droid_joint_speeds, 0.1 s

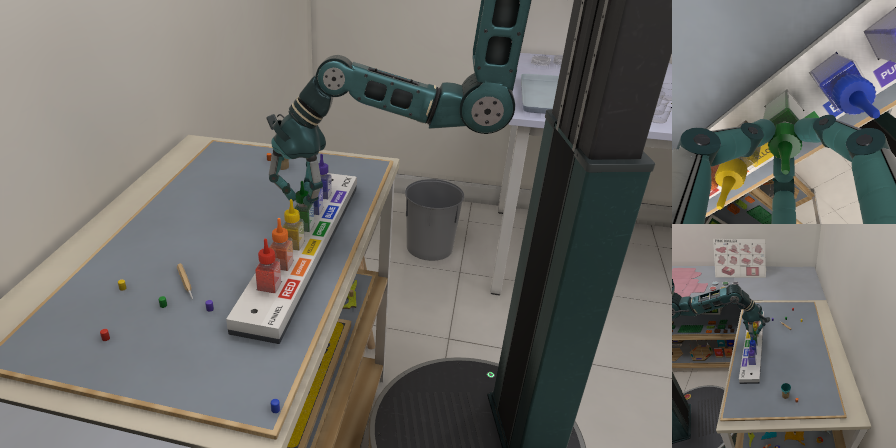R joints 9 -5 110 11 -67 164, 411 -34 118, -1 0 -100, -99 -11 1, 21, tips 0 -17 152, 16 9 152, -18 10 152. Torso joints 824. Base. Camera 350 1000 706, 0 -84 -54, -100 1 -1

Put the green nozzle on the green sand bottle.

[-0.10, -0.01, -0.02, -0.36, 0.10, 0.56, 0.96, 0.000, 0.000, 0.000, 0.000, 0.000, 0.000, 0.000, 0.000, 0.000, 0.000, 0.000, 0.000, 0.00]
